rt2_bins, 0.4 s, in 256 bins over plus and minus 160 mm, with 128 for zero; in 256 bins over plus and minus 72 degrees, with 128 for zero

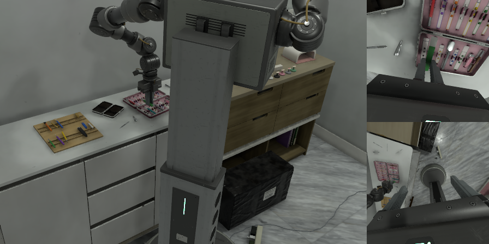R 456 14 1273, 0 0 -100, 0 -100 0, 110. L 332 418 833, 0 -1 -100, 92 -39 0, 13. Base. Camera -1187 -377 1828, 78 31 -54, 41 -91 6

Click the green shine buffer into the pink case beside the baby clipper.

0 128 128 128 128 128 128 0 189 98 116 128 128 130 255 128 128 128
